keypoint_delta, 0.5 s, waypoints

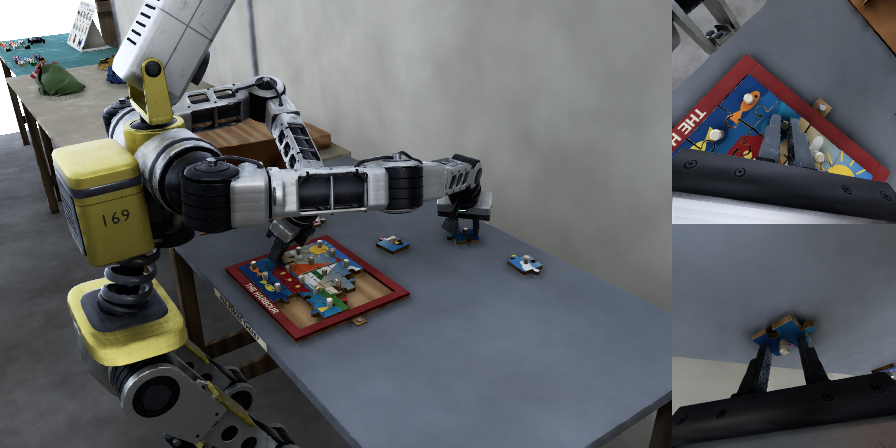R 268 659 1293, 15 87 48, -95 0 31, 34. L -156 654 1195, -45 85 26, 50 0 87, 10. Base. Camera 1486, -2 44 90, 100 4 0

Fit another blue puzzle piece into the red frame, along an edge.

R501498500466500511530500489 L500502500512500521488500479 B499500500
